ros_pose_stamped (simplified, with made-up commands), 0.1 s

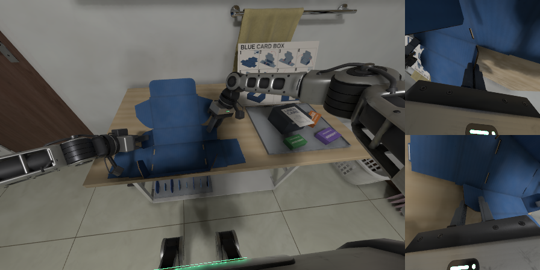R 521 -90 47, -14 39 -91, -51 76 40, 29. L 485 185 61, 66 -49 -57, 38 87 -31, 2. Base. Head -6 49. Camera 118 -7 473, 66 -7 -75, -10 -100 0
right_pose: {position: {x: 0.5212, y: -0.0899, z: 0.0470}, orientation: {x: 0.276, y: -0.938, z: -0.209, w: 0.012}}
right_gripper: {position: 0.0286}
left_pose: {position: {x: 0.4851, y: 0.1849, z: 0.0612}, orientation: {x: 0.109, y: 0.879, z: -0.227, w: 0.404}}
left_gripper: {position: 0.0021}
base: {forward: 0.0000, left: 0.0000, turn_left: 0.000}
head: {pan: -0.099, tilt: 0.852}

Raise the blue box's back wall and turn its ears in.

right_pose: {position: {x: 0.5054, y: -0.0821, z: 0.0591}, orientation: {x: 0.276, y: -0.938, z: -0.210, w: 0.012}}
right_gripper: {position: 0.0014}
left_pose: {position: {x: 0.4851, y: 0.1857, z: 0.0574}, orientation: {x: 0.113, y: 0.881, z: -0.221, w: 0.403}}
left_gripper: {position: 0.0000}
base: {forward: -0.0001, left: 0.0000, turn_left: 0.000}
